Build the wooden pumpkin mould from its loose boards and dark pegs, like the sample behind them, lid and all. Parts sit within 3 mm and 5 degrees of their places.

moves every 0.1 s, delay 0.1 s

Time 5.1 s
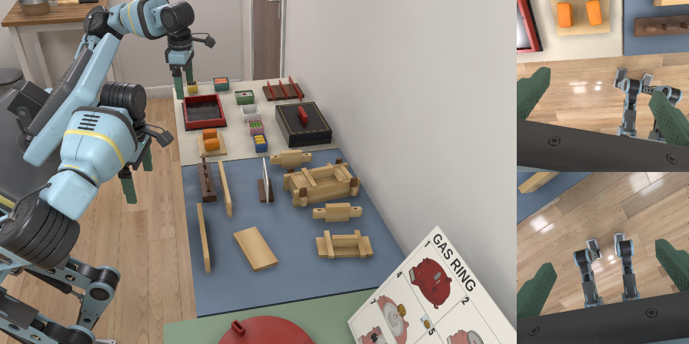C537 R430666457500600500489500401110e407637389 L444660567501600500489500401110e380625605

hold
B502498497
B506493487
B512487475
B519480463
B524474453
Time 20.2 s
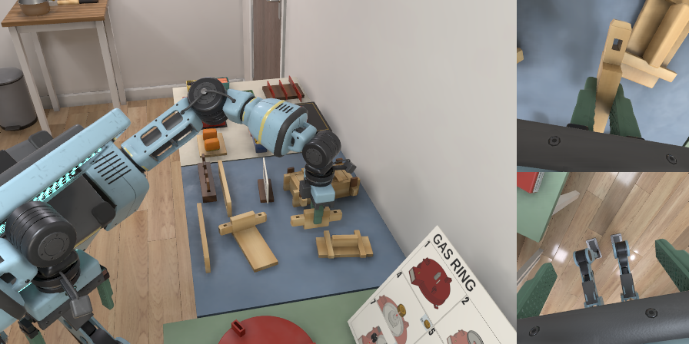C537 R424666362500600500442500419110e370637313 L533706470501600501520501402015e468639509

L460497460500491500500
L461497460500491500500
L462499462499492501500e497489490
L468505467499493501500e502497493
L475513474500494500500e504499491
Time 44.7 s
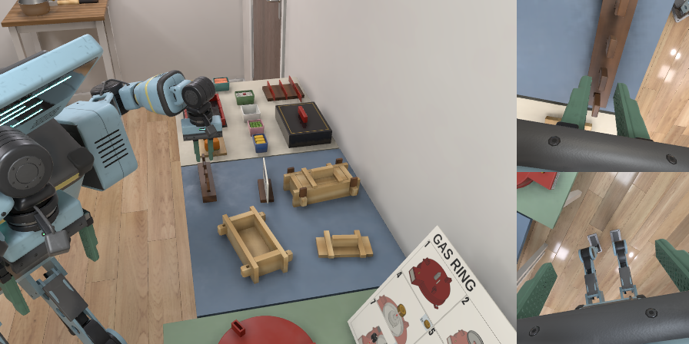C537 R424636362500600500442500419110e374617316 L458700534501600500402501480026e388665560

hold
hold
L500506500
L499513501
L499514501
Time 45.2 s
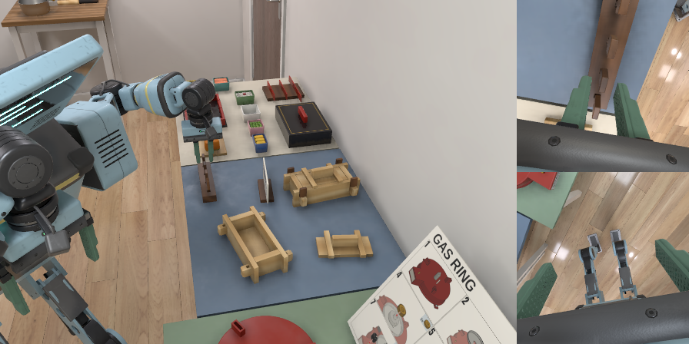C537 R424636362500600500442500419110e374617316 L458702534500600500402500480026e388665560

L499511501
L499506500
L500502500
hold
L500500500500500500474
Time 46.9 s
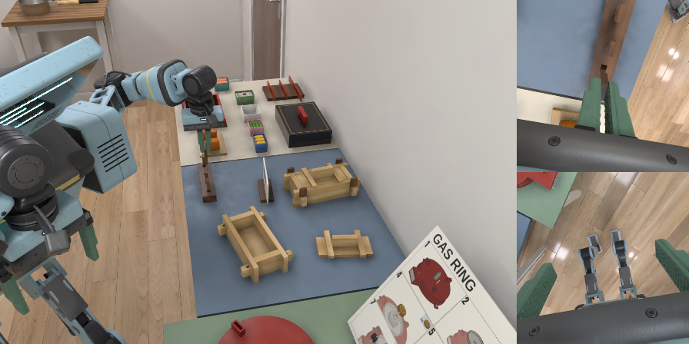C537 R424636362500600500442500419110e374617316 L459691532500600500402500479007e394657561

L529496456500496500500
L529502455500497500500
L529504455500497500500
L530504455500496500500
L530504455500496500500
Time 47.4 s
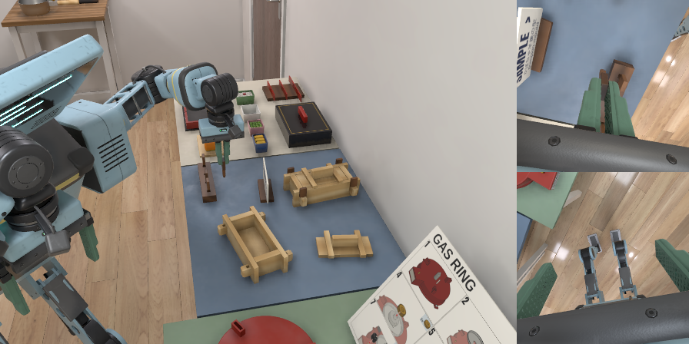C537 R424636362500600500442500419110e374617316 L476686506500600501404500473007e424652558

L531504454500497500500e552499475
L530504455500497499500
L530503455500497499500
L530502455500496499500e541490467
Re499499499 L530504455500496500500e538487464
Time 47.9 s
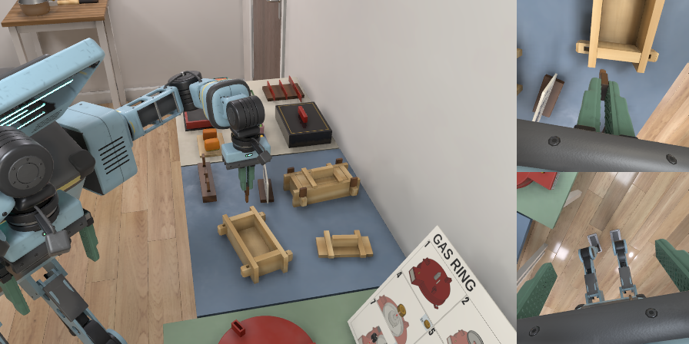C537 R424636362500600500442500419110e374617316 L493688481500600501406500466007e451650543

L531504455500497500500e534487463
L531503455499497499500
L529505456499496499500
L526508461500497499500
L522510469500498499500
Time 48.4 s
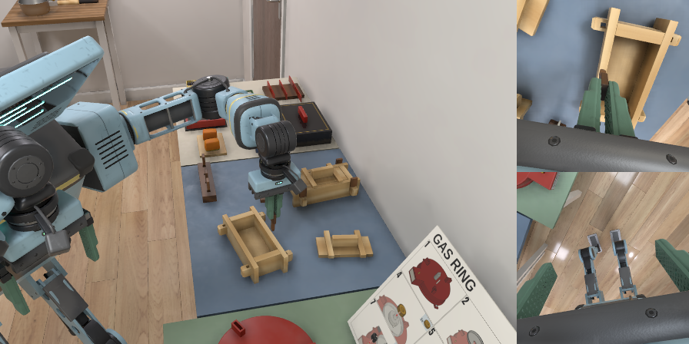C537 R424636362500600500442500419110e374617316 L509690456500600500408500460007e470644521

L513513482
L504514495
L500509500
L500503501
hold
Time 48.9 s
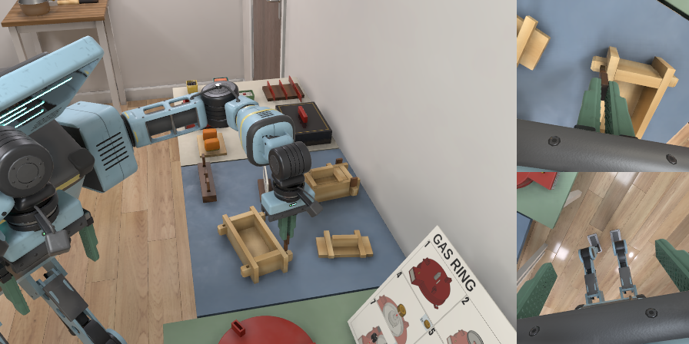C537 R424636362500600500442500419110e374617316 L515696448501600500409501458007e475644512

hold
L500503500499499500500
L500507500
L500509500
L500509500
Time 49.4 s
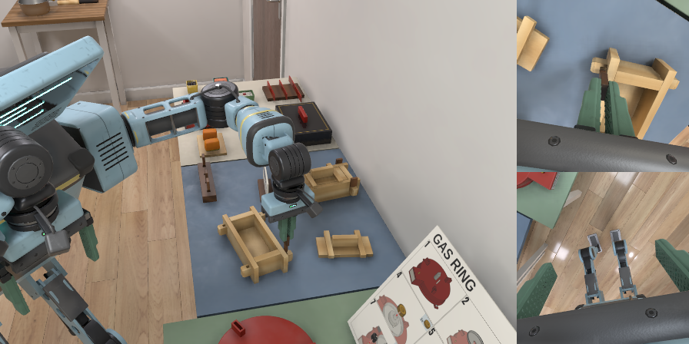C537 R424636362500600500442500419110e374617316 L515698448501600499409500458007e474644513

L500512500
L500514500
L500513500e501498500
L500511500e500497500
Le500498500
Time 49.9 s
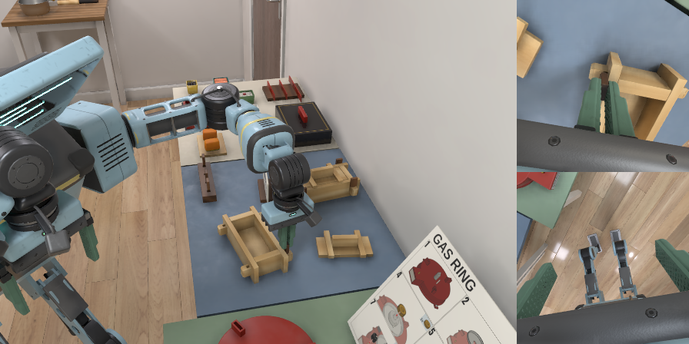C537 R424636362500600500442500419110e374617316 L515704448501600500409500458007e475645513

L500502500
hold
hold
L500500500500500501519
hold
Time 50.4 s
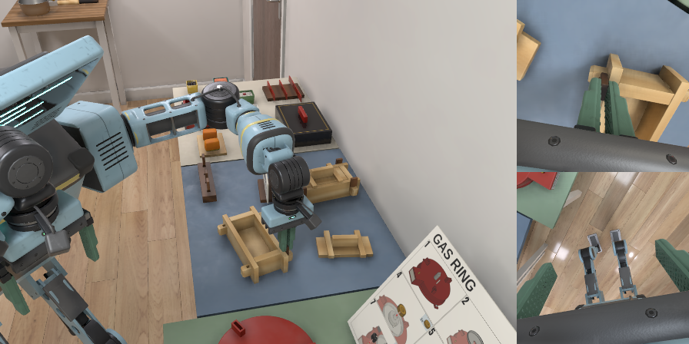C537 R424636362500600500442500419110e374617316 L515706448501600499409500458007e475645513

hold
hold
L500499500
L500491500
L498484503
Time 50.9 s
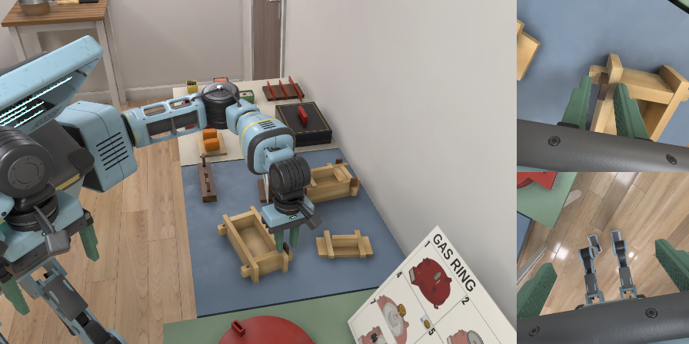C537 R424636362500600500442500419110e374617316 L515705448500600499409500458026e475645513

L489485517500501500500
L480491532500502500500
L475495541500503500500
L473498544500503500500
L472499545500503500500
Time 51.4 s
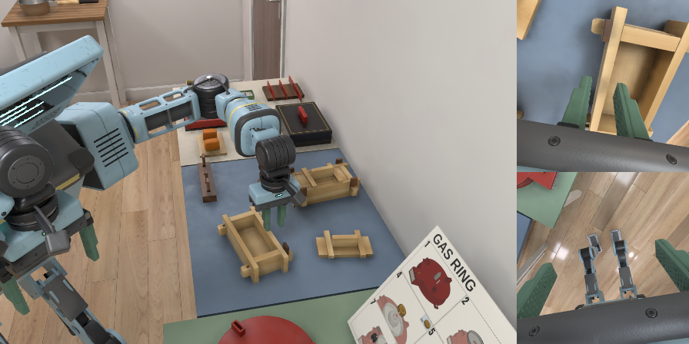C537 R424636362500600500442500419110e374617316 L506699462501600499408500461026e468644525

L472499544500503501500
L472499545500503501500
L472499545501504500500
L472499545501504500500e458518529
L473499544500503501500e455517526
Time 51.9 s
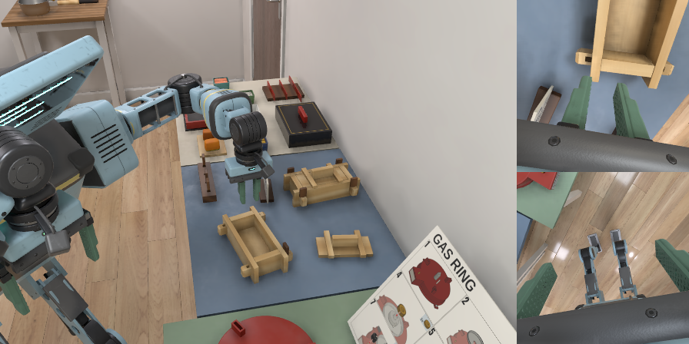C537 R424636362500600500442500419110e374617316 L491699487501600499406501467026e447653546

L473499544500503501500e453514523
L473499544501503500500e452515519
L473500545501503500500e451516515
L473500545500503500500e450510511
L472500545500503500500e447502509
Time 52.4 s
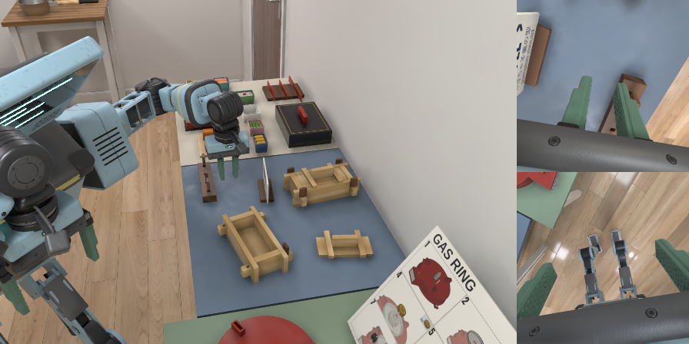C537 R424636362500600500442500419110e374617316 L476698511501600500404500472026e421662558

L473499544500503500500e448501506
L473499544500503500500e449496503
L474499544501503500500e452493500
L475500541501503500500e458495497
L479501536500503500500
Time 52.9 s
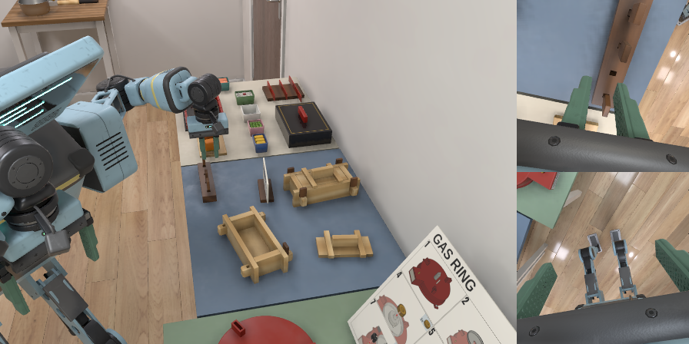C537 R424636362500600500442500419110e374617316 L461698536501600500403501477026e393662561

L486506524
L493510511
L498507503
hold
L501500500
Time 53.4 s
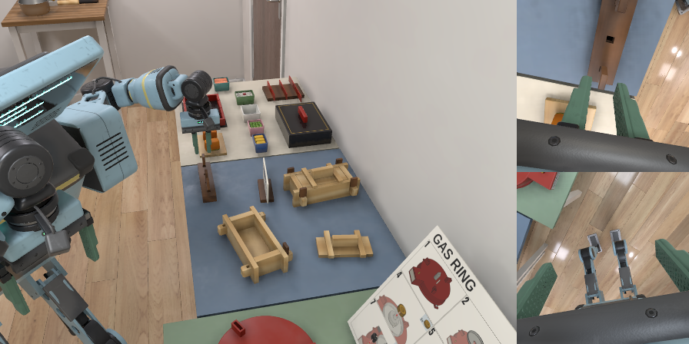C537 R424636362500600500442500419110e374617316 L455701545500600500402501479026e382663559

hold
L500501500
L500506500
L499512500
L499513500
L500511500
L500506500
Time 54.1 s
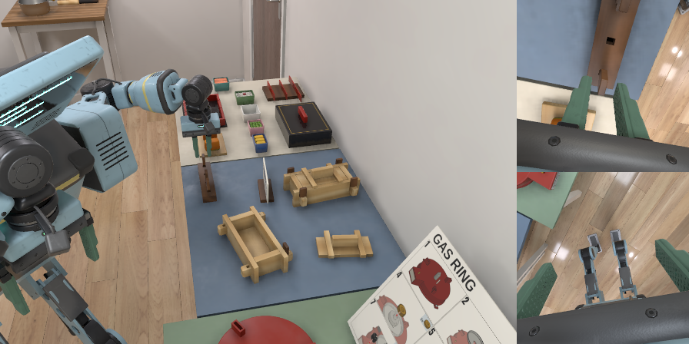C537 R424636362500600500442500419110e374617316 L455705545500600500402500479026e381664559

hold
hold
L500500500501500500474
hold
hold
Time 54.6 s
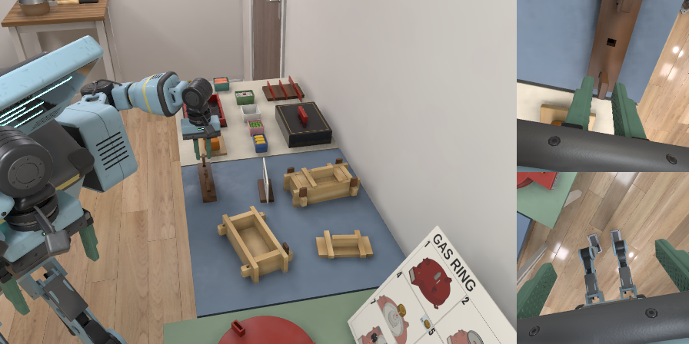C537 R424636362500600500442500419110e374617316 L455706545500600501402501479014e381664559

hold
hold
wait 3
L500491500
L501480499
L506471491
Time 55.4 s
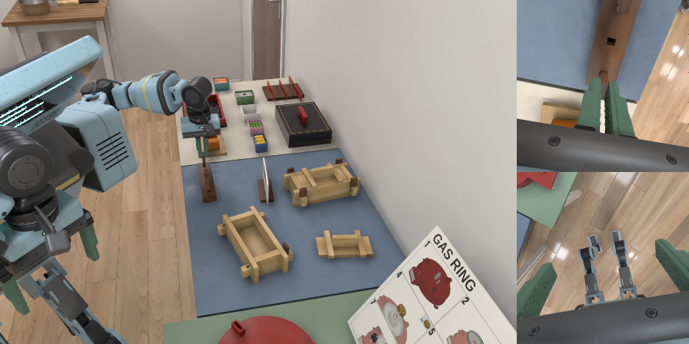C537 R424636362500600500442500419110e374617316 L455703545500600501402501479007e381664559

L513468481500498501500
L522478469500497501500
L529491460500496500500
L531498456500495500500
L531499455499495500500
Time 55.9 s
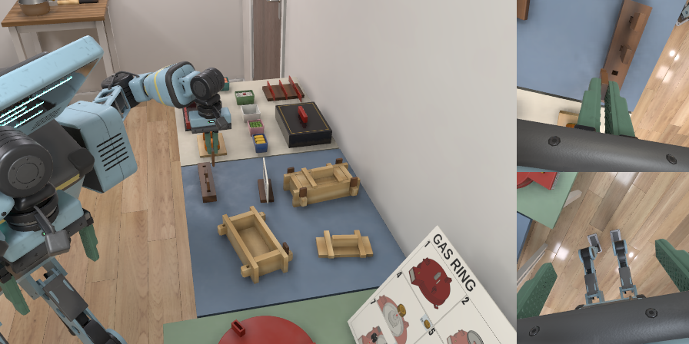C537 R424636362500600500442500419110e374617316 L466693530500600501403501474007e397659561

L531498455499495500500
L532498455500495500500e553488490
L532498455500495500500
L532498455500495500500
L532498455500495499500
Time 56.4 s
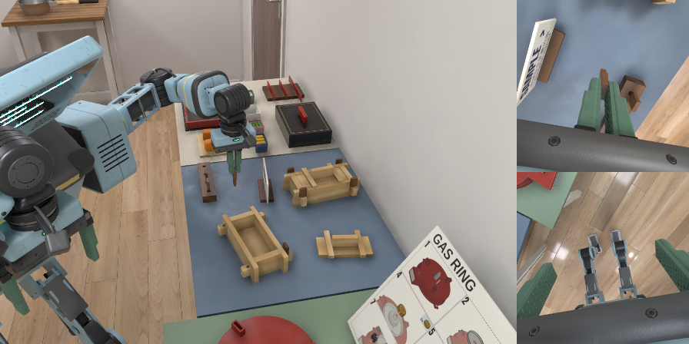C537 R424636362500600500442500419110e374617316 L484692505500600501406500465007e427654557

L531499456500495499500
L528502460500496499500
L524505467499497499500
L514510482499498500500
L504514494
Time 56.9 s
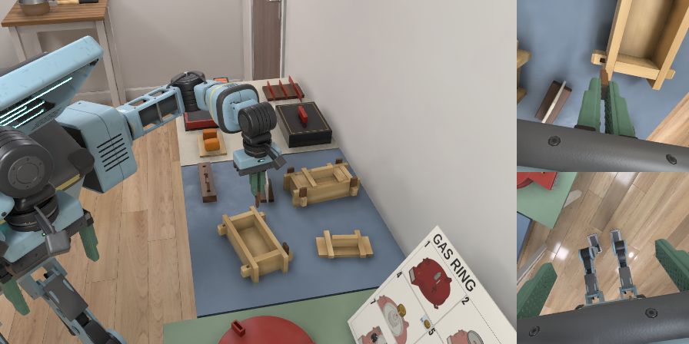C537 R424636362500600500442500419110e374617316 L499693483500600500409501458007e451650544

L500510500
hold
hold
hold
L499503501
L499507501500499499500
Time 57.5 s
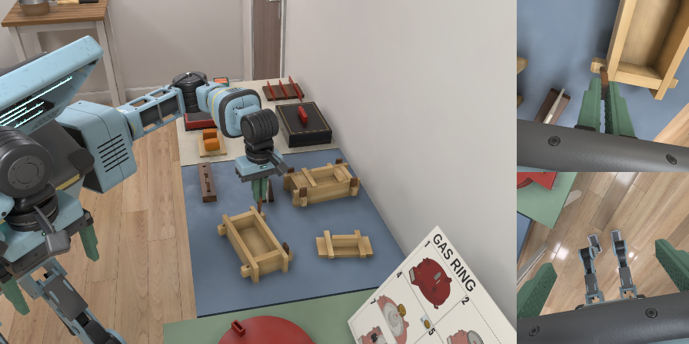C537 R424636362500600500442500419110e374617316 L499696483500600500409500458007e452650543

L500509501
L500509501
L500511500
L500513500
L500513500
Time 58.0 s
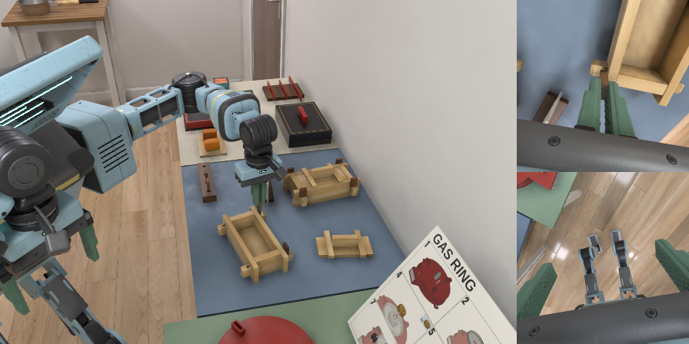C537 R424636362500600500442500419110e374617316 L499701483501600500410501457007e451651543

L500511500
L499506500
hold
L500500500
hold
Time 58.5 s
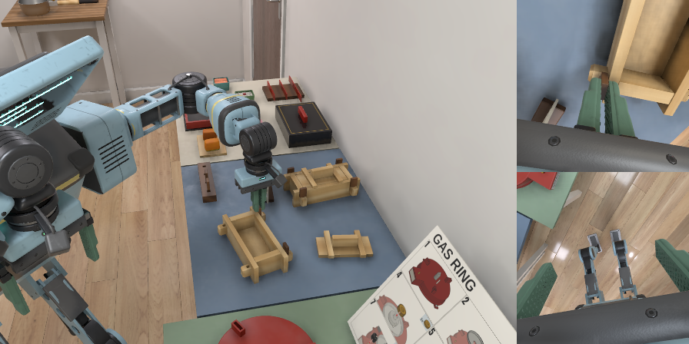C537 R424636362500600500442500419110e374617316 L499705484501600500410501457007e451651544

L500500500500500500519
hold
hold
hold
L500498500
L500491500
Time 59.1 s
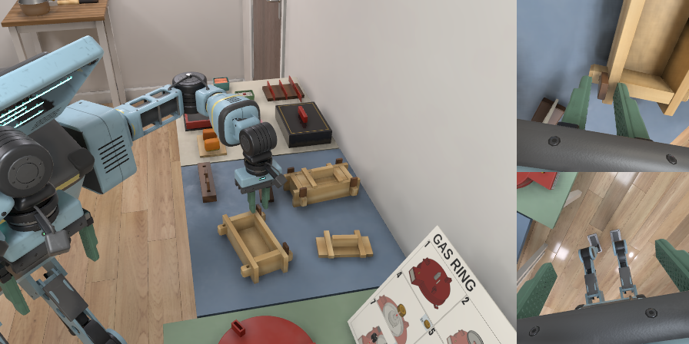C537 R424636362500600500442500419110e374617316 L499705484501600500410501457026e451651544

L498482502500501500500
L489477512500502500500
L479478523500504500500
Re500500500 L469488532500506501500e464514522
L463498537500506501500e456517524
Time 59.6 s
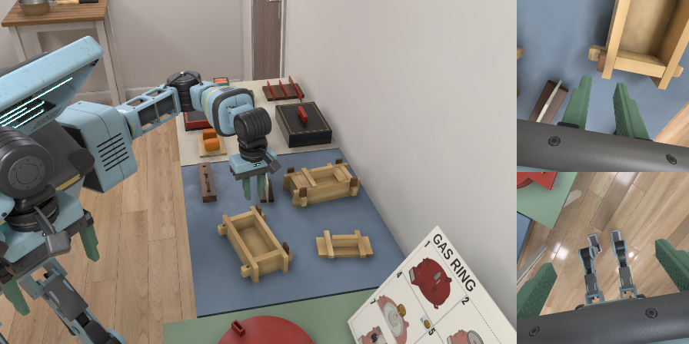C537 R424636362500600500442500419110e374617316 L494696489502600500408501460026e445652548

L462503539500506500500
L462503540500507500500
L462502539500507501500
L462503538501507501500e443509511
L464504536501506500500e441499508
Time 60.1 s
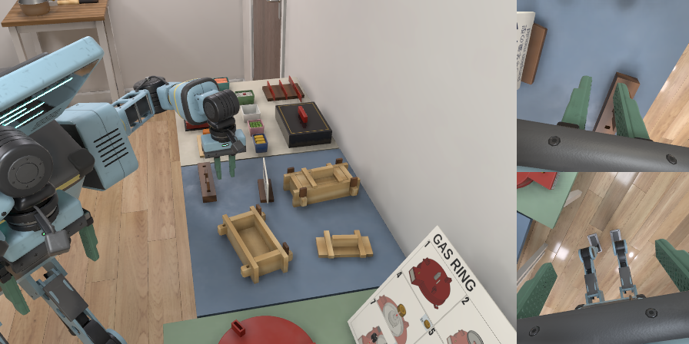C537 R424636362500600500442500419110e374617316 L473697510501600500404501472026e417662559

L469504532500505500500e448499503
L480507521500503501500
L491510511500502501500
L497508504
hold
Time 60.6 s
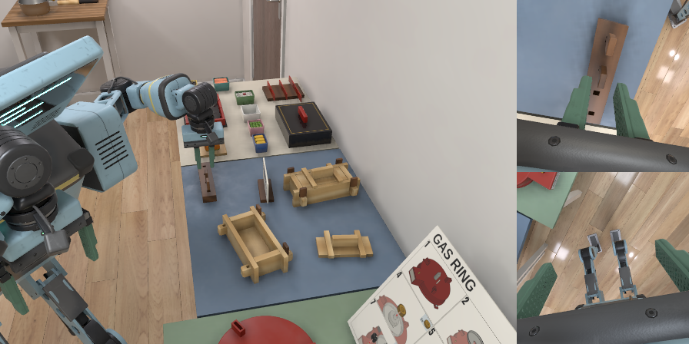C537 R424636362500600500442500419110e374617316 L459700524500600500402500480026e395663561

hold
hold
L501506500
L501512500
L500513500
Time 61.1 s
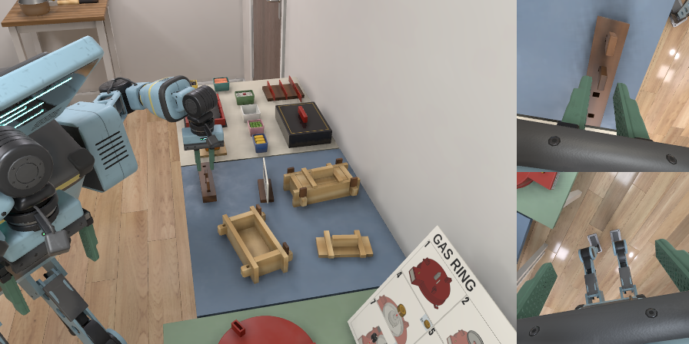C537 R424636362500600500442500419110e374617316 L459703524500600500402500480026e394663561

L500511500
L500506500
L500502500
hold
L500500500500500499474
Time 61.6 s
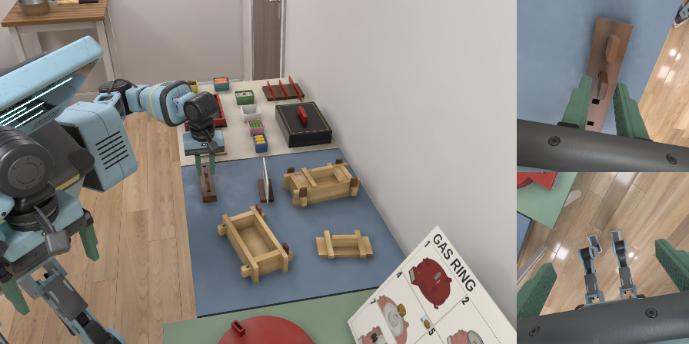C537 R424636362500600500442500419110e374617316 L459706524500600500402500480026e393664561

hold
hold
hold
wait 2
L500491500
L501481499
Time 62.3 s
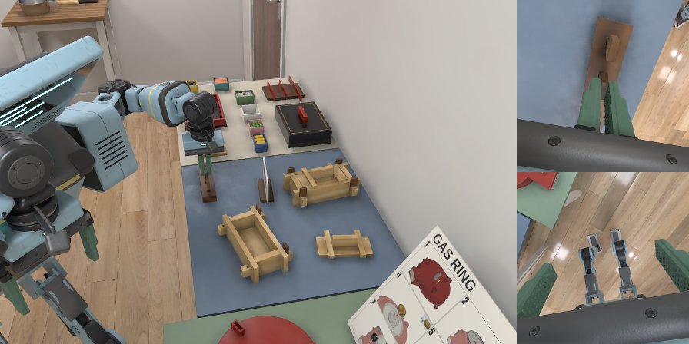C537 R424636362500600500442500419110e374617316 L459706524501600501402501480007e393664561

L501469497
L503460492501499501500
L507462478501497501500
L511471465500495501500
L513486456500494501500
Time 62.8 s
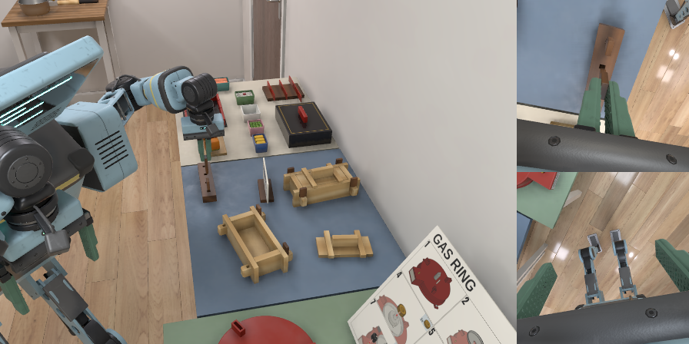C537 R424636362500600500442500419110e374617316 L461690519501600501403501478007e402661561

L515499451500494500500
L515505450500493500500e551486489
L515507450499493500500e550485483
L515507450499493500500
L515508451499493500500
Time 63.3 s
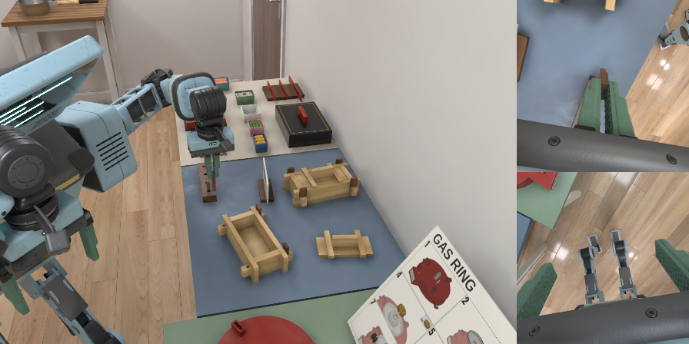C537 R424636362500600500442500419110e374617316 L469688493500600501406501466007e430653555

L514510458500494500500
L511513466500496499500
L506514481
L502514494499499500500
L500509500
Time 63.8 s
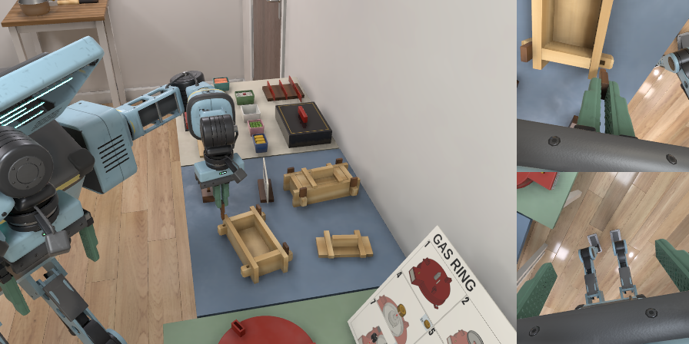C537 R424636362500600500442500419110e374617316 L476693473501600501409501458007e450650544

hold
hold
hold
L501503500
L501506500
